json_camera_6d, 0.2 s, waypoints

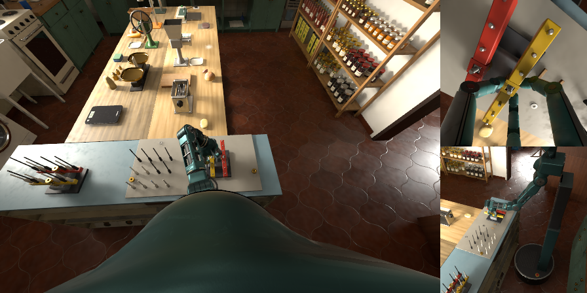R -51 60 872, 7 51 85, -99 11 2, 26, tips 0 -25 152, 17 10 150, -17 10 151. Base. Camera 863, 0 -53 -85
{"arm": {"position": [-0.051, 0.060, 0.872], "rotation": [0.086, 0.850, -0.519, -0.994, 0.111, 0.018], "gripper": 0.026, "thumb": [0.000, -0.025, 0.152], "index": [0.017, 0.010, 0.150], "middle": [-0.017, 0.010, 0.151]}, "base": [0.000, 0.000, 0.000]}

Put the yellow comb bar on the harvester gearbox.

{"arm": {"position": [-0.051, 0.060, 0.872], "rotation": [0.086, 0.851, -0.519, -0.994, 0.112, 0.018], "gripper": 0.013, "thumb": [0.000, -0.025, 0.152], "index": [0.017, 0.009, 0.150], "middle": [-0.017, 0.009, 0.151]}, "base": [0.000, 0.000, 0.000]}
